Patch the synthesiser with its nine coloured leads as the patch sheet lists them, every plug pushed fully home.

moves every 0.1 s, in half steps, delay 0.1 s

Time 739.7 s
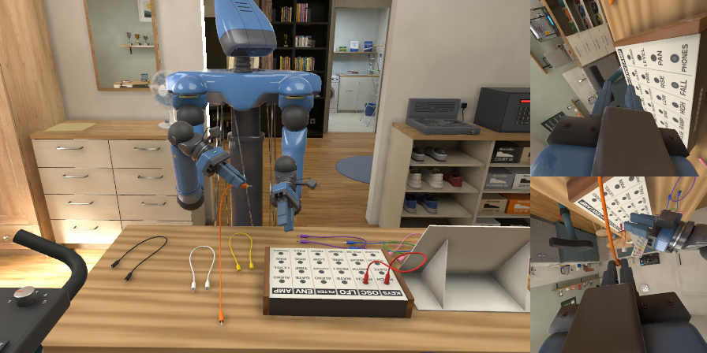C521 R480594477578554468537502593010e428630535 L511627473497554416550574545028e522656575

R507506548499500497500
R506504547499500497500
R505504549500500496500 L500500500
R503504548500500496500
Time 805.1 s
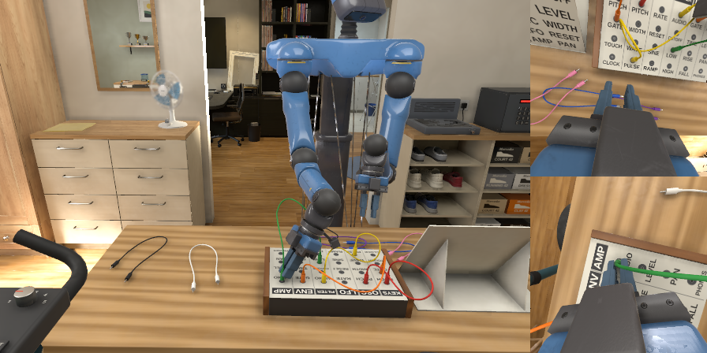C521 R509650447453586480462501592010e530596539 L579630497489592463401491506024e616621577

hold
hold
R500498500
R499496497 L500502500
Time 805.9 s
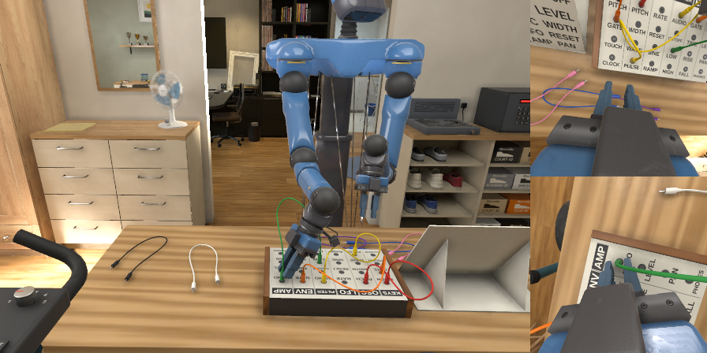C521 R509649447454587481462500592020e530596538 L579630497489592463401491506024e616621577

hold
hold
hold
hold
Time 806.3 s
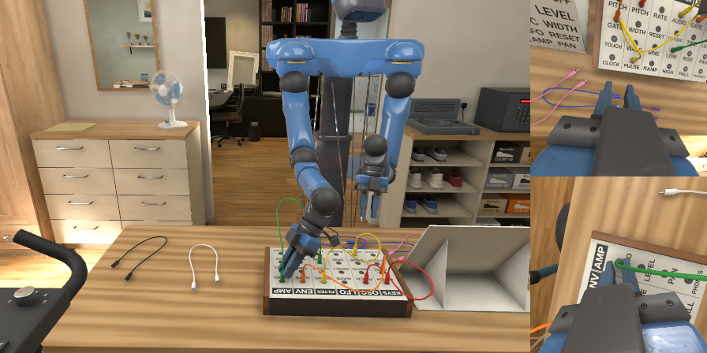C521 R509649448453586481462500592011e530596539 L579630497489592463401491506024e616621577

hold
hold
hold
hold
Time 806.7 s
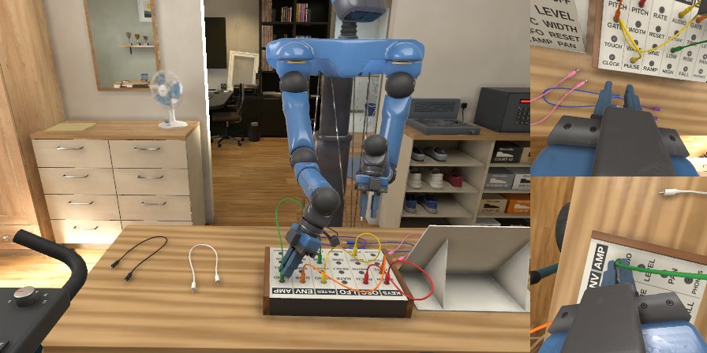C521 R509649448453586481462500592010e530596539 L579630497489592463401491506024e616621577

R500502500
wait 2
R499508502
R501514503
R500524504
R500532506
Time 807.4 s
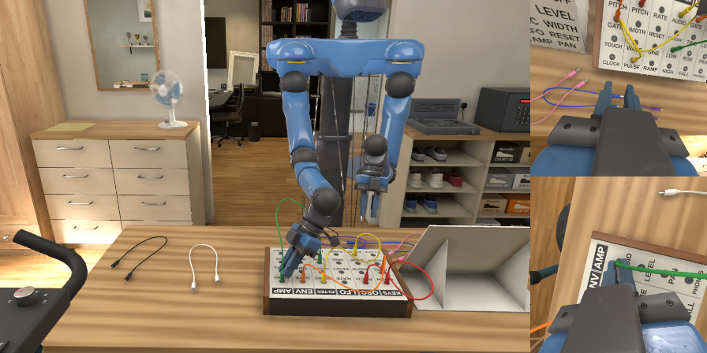C521 R509649448453586480462501592010e530596539 L579630497489592463401491506024e616621577

R499540508
R500546511
R500550511
R499550513
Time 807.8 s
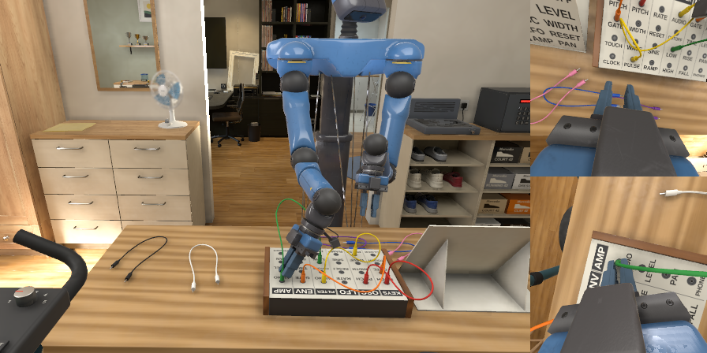C521 R509650448451584477462502592011e530597539 L579630498489592463401491506024e616621577

R499544513509500493500
hold
hold
hold
R500522506
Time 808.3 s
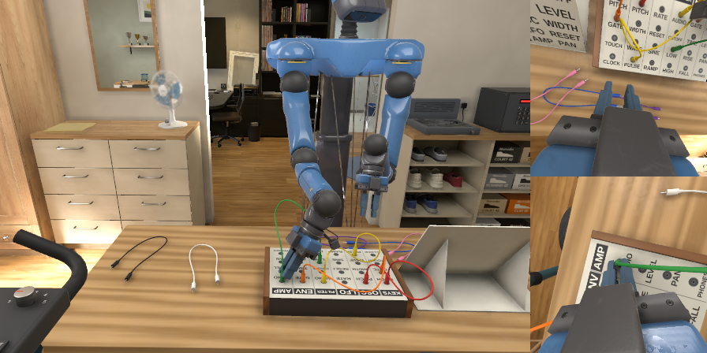C521 R509650448451584477461502592010e530597540 L579630498489592463401491506024e616621577

R501504503509500493511
R499500502
R499498502
hold
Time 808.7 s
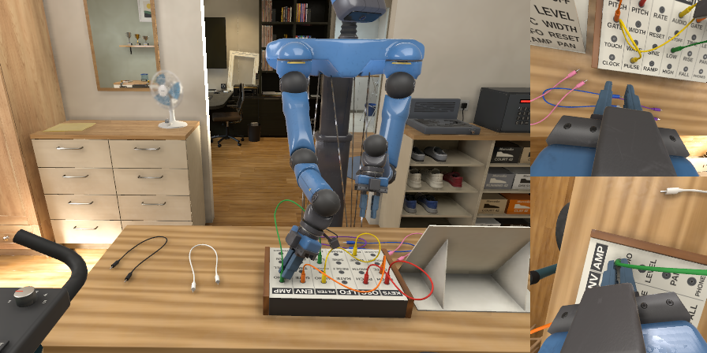C521 R509650447453586480461500592010e530597539 L579630497489592463401491506024e616621577

R501494503 L500500504501498503500
R508480501 L502510511507490509500
R518460503500500500507 L507522522515478516500
R531428510 L511534538526462527500
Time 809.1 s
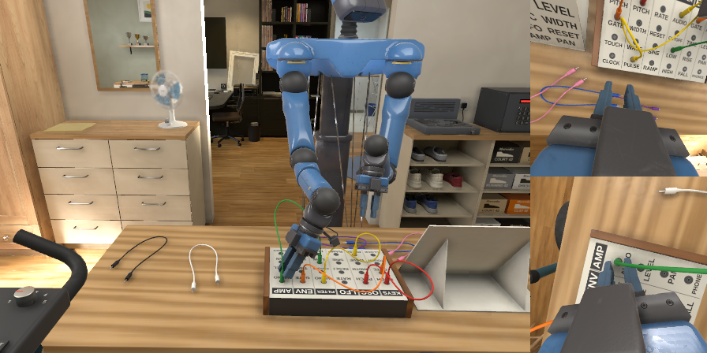C521 R510648448454587481461500592021e530596539 L579631498488593465401488502024e616621577

R536402518502498501500 L514542553538446536500
R519386518507488505500 L515544561545438539500
R492382514514476508500 L513544567550438538500
R461388507521464508500 L513544567554438533500
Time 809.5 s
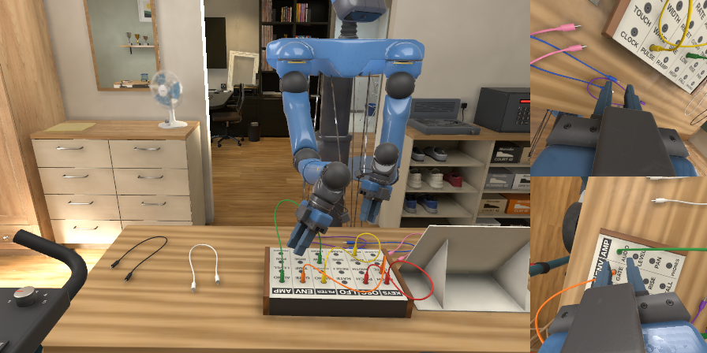C521 R516629451454586480457498590028e533596539 L582640508474595483413469461024e622624583

R442400499524460509500 L513542563557438530500
R449426500520466510500 L511538560558440527500
R465452502514476508500 L510532557555444523500
R482476502 L507520543543458516500
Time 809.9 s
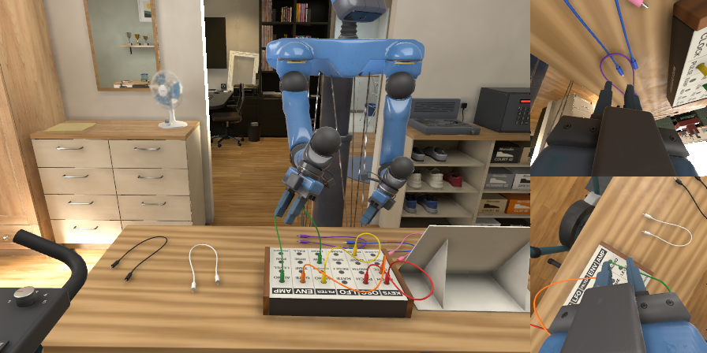C521 R506607451453586481435482574028e529591535 L584649523454589505450479416024e628626592

L504510529530474511500
R500500500500500500500 L502506516515486506500
hold
hold
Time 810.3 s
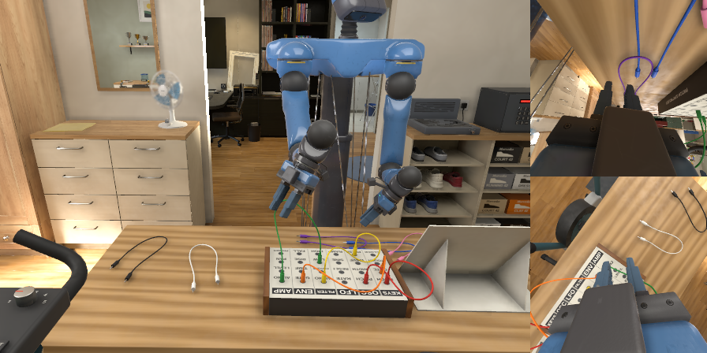C521 R504604452453586481432478570028e528590534 L586652530444582514473498404024e630627597

hold
L484514502501498496500
L465530508501496492500
L452548514501494487500
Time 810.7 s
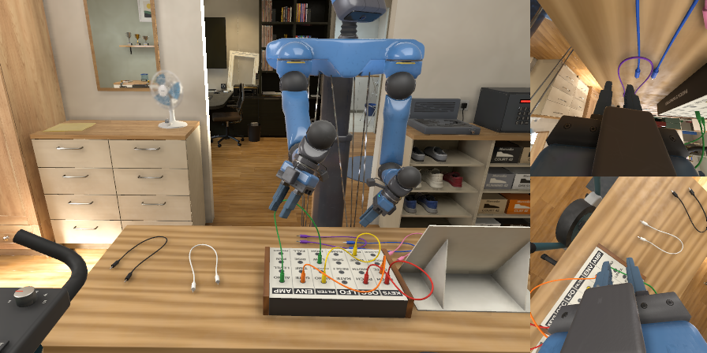C521 R504604451453586481432478570028e528590534 L584653530445582514473498404024e630627597

L449560515499492487500
L468554511
L490538503
R502498501 L500522500
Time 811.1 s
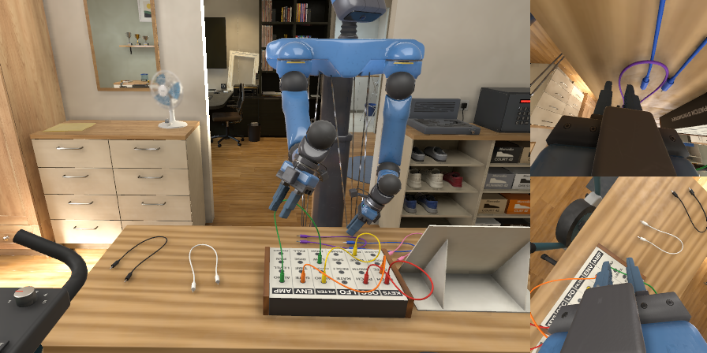C521 R504604451453586481432479570028e528590534 L575665533451587512477500403024e629627600

L502512501
hold
hold
L500502500501500498476
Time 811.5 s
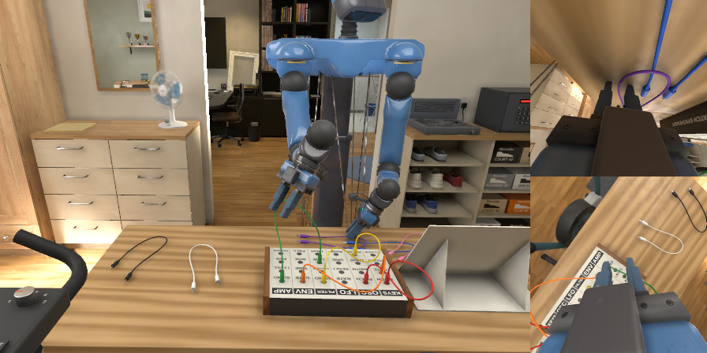C521 R504604451453586481432479570028e528590534 L575668532451586511477500403024e629627601

hold
hold
hold
hold
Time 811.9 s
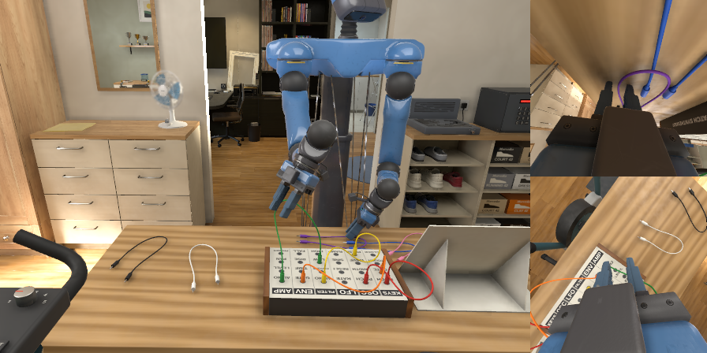C521 R504604452453586481432479570028e528590534 L575668532451587511478500403016e629627600

hold
L499502502500500500500
hold
hold
L497480501500498500500
